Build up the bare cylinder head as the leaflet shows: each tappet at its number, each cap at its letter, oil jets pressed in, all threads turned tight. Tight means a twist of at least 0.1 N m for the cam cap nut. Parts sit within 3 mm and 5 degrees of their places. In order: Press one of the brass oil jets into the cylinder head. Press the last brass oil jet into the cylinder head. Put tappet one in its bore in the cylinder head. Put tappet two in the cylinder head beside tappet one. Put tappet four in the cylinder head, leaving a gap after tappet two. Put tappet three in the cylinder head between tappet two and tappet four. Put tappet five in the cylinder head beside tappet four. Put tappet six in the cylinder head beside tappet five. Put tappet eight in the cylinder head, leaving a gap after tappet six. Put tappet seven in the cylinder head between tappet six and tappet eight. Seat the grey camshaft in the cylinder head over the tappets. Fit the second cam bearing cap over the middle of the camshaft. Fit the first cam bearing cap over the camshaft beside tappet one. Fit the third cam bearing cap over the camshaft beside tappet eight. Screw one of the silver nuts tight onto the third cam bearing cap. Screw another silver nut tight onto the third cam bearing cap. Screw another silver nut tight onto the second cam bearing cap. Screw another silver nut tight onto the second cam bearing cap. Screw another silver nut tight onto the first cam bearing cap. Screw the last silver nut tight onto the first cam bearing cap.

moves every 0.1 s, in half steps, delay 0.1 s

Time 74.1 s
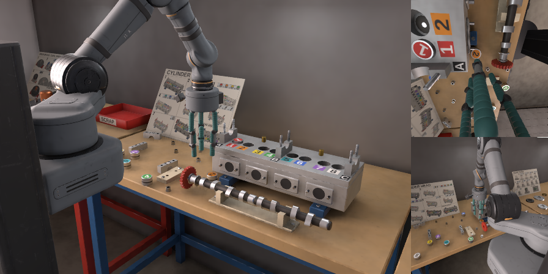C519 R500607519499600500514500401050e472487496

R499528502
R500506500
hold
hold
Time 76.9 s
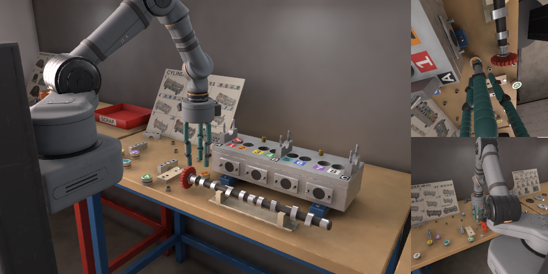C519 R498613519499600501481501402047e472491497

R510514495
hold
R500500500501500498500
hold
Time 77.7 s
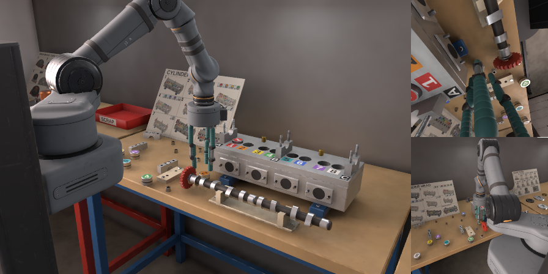C519 R501616518499600501469500405047e475494497

R500528500500498497476
R500514500
R498506499500502500500
R501502498500504500500
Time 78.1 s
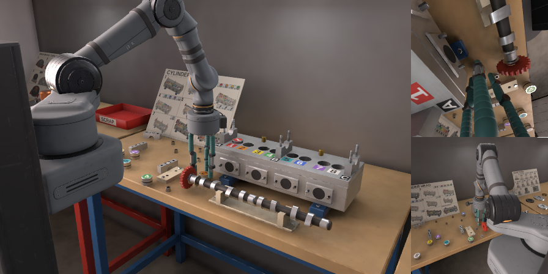C519 R501622518500600500470500405043e476498499

hold
hold
R502490501
R500474500
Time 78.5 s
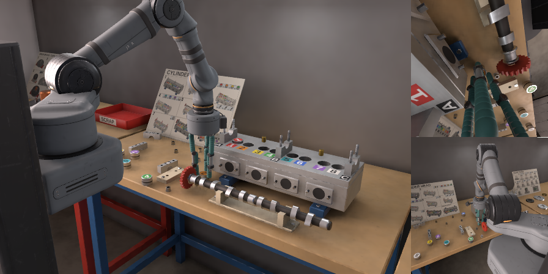C519 R501622518500600500468500405034e476498499

R500440500500498500500
R498408499500494500500
R500386500500492500500
R500378500499492502500
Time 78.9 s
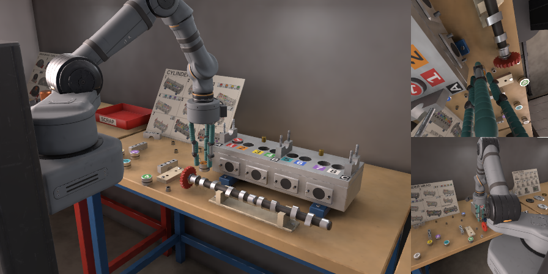C519 R502610518501600501470501405033e472490496

R504378501497490503500
R516382503499490502500
R546406508499490502500
R576436512499488502500
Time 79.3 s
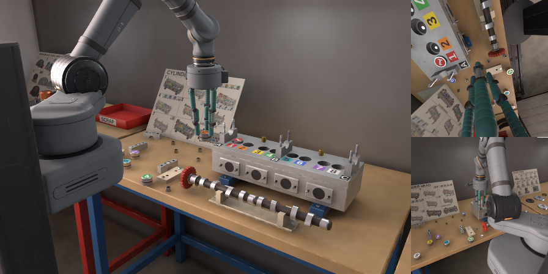C519 R503584519501600501477501403033e464477488

R602482519500490503500
R614520524502490501500
R611548521501490498500
R598558518503492497500
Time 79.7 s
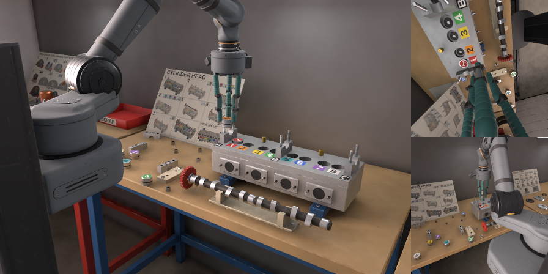C519 R522578522499600499485499401033e479482490

R563560512
R530554508503498497500
R507530504
R500510503
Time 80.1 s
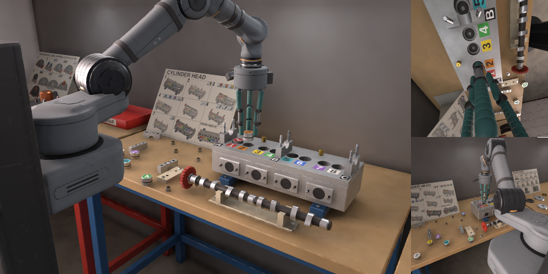C519 R537590525500600500488500401033e492493494

R500500500500500500500
hold
hold
hold
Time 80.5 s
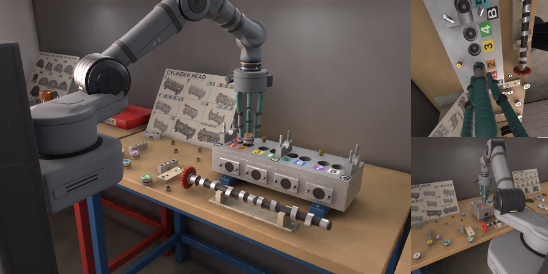C519 R537592525500600500488500401033e493494494

R501504498500498500500
R501508498
R503510500
R503510500
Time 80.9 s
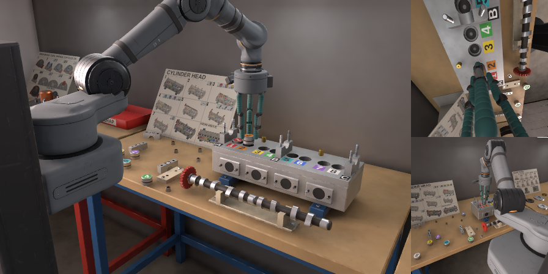C519 R537593525500600500489500401033e493494494

R500510500
R498510499
R501512498
R503512500
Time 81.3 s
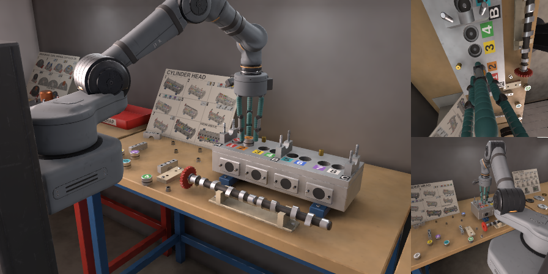C519 R537595525500600500489500401033e493495495

R503510500500498500500
R501508498
R501508498500500500500
R501510498
